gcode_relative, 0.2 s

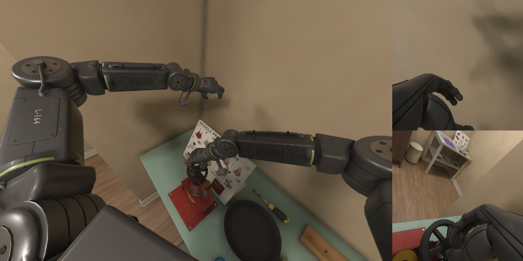R 379 143 314, 0 1 -100, -18 98 1, 18, tips 11 24 104, 20 54 105, 6 54 105, -9 36 47, -18 35 43. L 621 178 508, 62 -2 -79, -33 90 -28, 41, tips 12 -13 105, 20 -66 106, 5 -66 105, -8 -34 55, -18 -33 50. Base. Camera 129 35 800, 65 29 -70, 41 -91 0

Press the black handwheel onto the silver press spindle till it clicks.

T1 G91 G1 X-0.5 Y-0.2 Z-5.2 A0.0 B0.0 C0.0 S3.1
T2 G91 G1 X-0.4 Y-0.3 Z0.3 A0.0 B0.0 C0.0 S40.5
